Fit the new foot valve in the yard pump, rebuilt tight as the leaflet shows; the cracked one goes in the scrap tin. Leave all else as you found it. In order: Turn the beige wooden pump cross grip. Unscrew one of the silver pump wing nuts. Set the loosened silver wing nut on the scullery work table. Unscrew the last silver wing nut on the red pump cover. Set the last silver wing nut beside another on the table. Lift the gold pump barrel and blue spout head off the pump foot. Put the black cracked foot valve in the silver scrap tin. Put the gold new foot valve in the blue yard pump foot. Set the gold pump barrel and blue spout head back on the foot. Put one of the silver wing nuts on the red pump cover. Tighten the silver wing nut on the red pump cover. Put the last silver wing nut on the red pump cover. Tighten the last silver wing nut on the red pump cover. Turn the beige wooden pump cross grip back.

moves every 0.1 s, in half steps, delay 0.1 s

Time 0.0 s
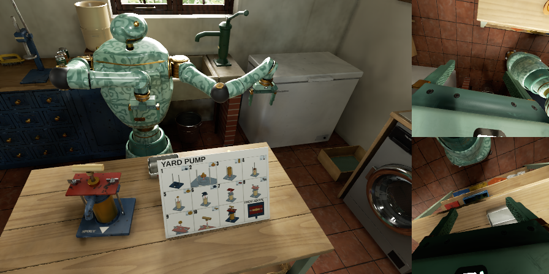C540 R434672482500600501599500512110e365607462 L583669527500600500401500489110e523633493

hold
R501494502 L501494502
R499482502e498470509 L499482502e497480505
R499466502e499448517 L499468502e494462508
R499452502498500499500e498432521 L499454504e493450510
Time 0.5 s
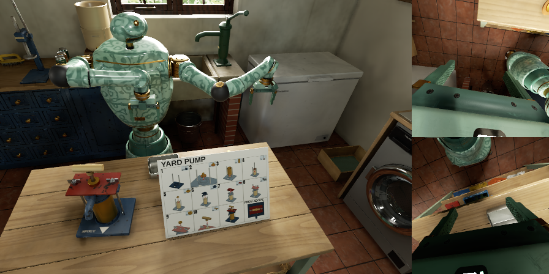C540 R434668482500600501599500512110e365601464 L583665527499600500401499489110e522629493

R499446502e498432521 L499444502498500501500e495444510
R500446500e497438520 L500446500e495446510
R500450500e497444518 L500450500e494450508
R498460501e498456515 L498460501e494460508
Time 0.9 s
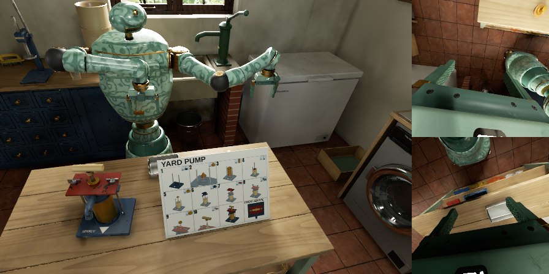C540 R434657483500600500599500512110e364588468 L583655528499600499401499489110e521618496

R499462502e500458513 L498462501e493462506
R500464500e500460513 L500466500e494464508
R500460500e500456513 L500462500e494462508
R500460500e500454513 L500458500e494460508
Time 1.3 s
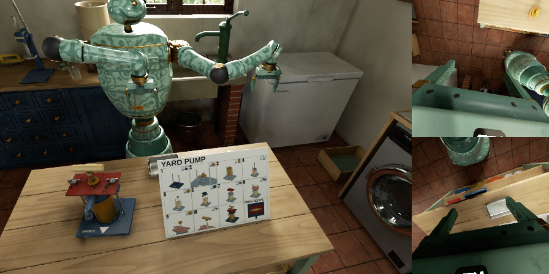C540 R434649483500600500599500512110e364579471 L583647527499600499401499489110e520610497

R498460501e500454513 L500458500e494460508
R500462500e501454512 L500462500e494460508
R500470500502500499500e503458510 L500470500502500499500e493466506
R500484500e502474506 L500482500
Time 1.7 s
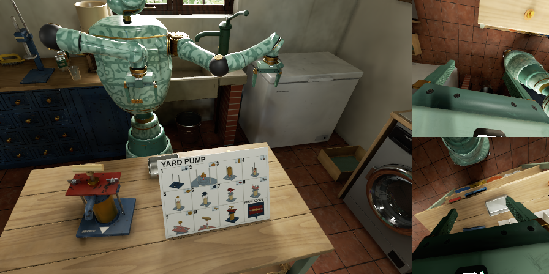C540 R434642483500600500599500512110e364570473 L583639527499600499401499488110e519601499

hold
hold
hold
hold
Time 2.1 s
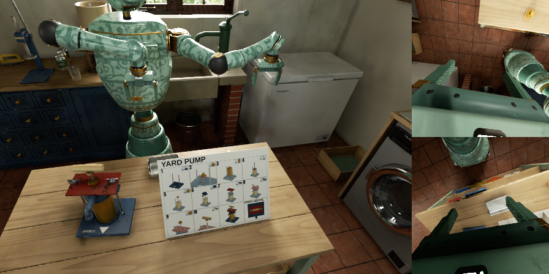C540 R434642482500600501599500512110e364569473 L583639527499600500401499488110e519601499

L499498502
hold
R501498504502500499500
R500498508506502498500
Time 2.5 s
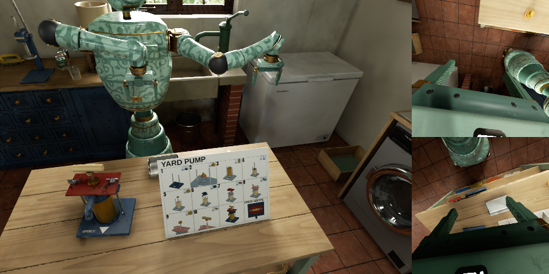C540 R434641483500600501599500512110e364569473 L583639527500600500401499488110e519601499

R502498514509504495500e494498500
R503498518515506494500e489498499
R507496523518508491500e487500498
R508494529522510489500e484502496
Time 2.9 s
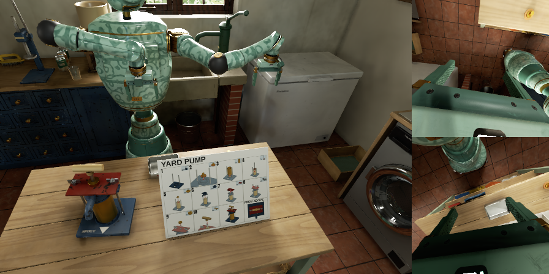C540 R435641486505599511600494508110e362569473 L583639527499600500401499488110e519601499

R512490532526514488500e482506495
R514486533531516485500e477508494
R516480535534518482500e476506495
R521472536538522480500e474504495
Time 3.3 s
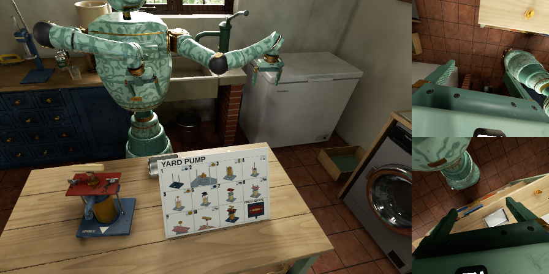C540 R438638493517594529599484494110e358570472 L583639527499600500401499488110e519601499

R527464534540528480500e469506494
R532456530543532477500e465510494
R534448523545536476500e461510495
R536440510549540475500e461512495
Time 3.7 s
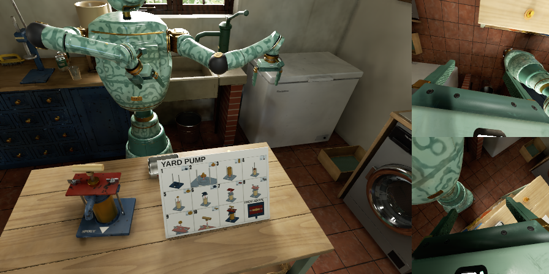C540 R444630499539578549591475466110e352571471 L583639527499600500401499488110e519601499

R539432497551546475500e459514495
R540426480553552474500e455514496
R537422462555556475500e458514498
R533422442558560479500e454516499
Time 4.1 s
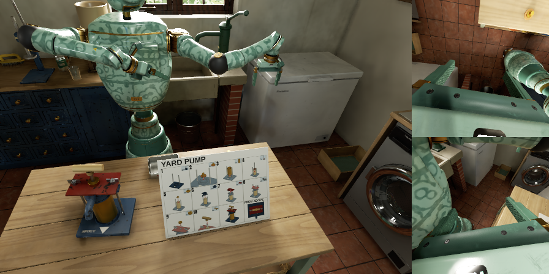C540 R451617496565553554572479433110e346573471 L583639527499600500401499488110e519601499

R525428422559564481500e456516500
R515438402560568484500e452518501
R502450385561572488500e451516504
R486468373564574492500e449522504
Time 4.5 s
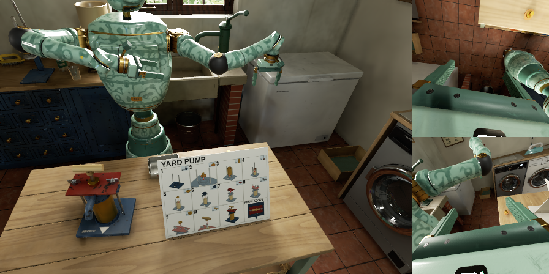C540 R456603476593523528526513404110e334576471 L583639527499600500401499488110e519601499

R469490365565574495500e450520506 Le500498500
R452510364569574501500
R434532369570574504500
R418550378571574508500e448522513
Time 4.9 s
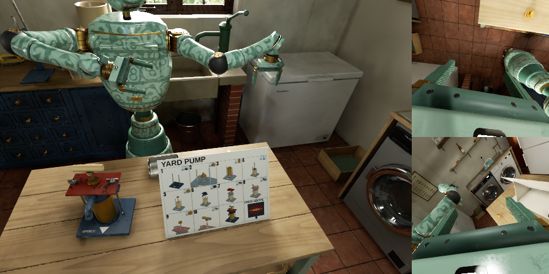C540 R447604449597520487478557421110e325579473 L583639527499600500401499489110e519600499

R401568389573572514500e450516515 Le500500500
R386580404574570518500e451512517
R366584414577574519500e452508520 Le500502500
R347578426577580519500e452502527
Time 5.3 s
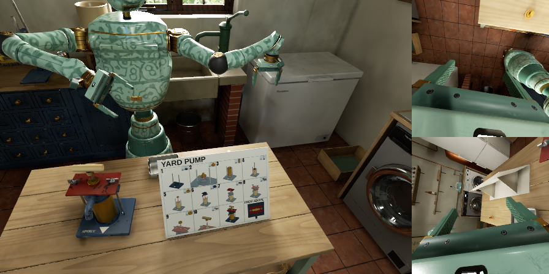C540 R428618430582542461446579471110e317582475 L583639527499600500401499488110e519600499

R329566438574584518500e452498529
R323546452570582517500e453490531 Le500500500
R321526467563582515500e459488531
R326506482556580513500e463482532
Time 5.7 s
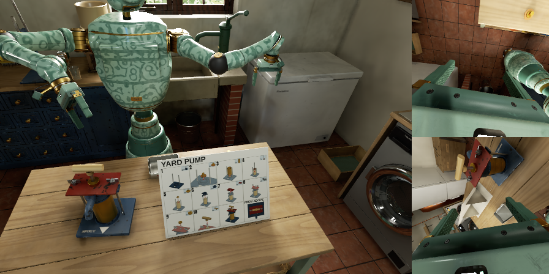C540 R389631418544576452445564553110e304581483 L583639527499600500401499488110e519601499

R332494495549576511500e464482534
R344484508544572508500e466486533
R354478520542566507500e468490532
R367474531537560506500e473492529
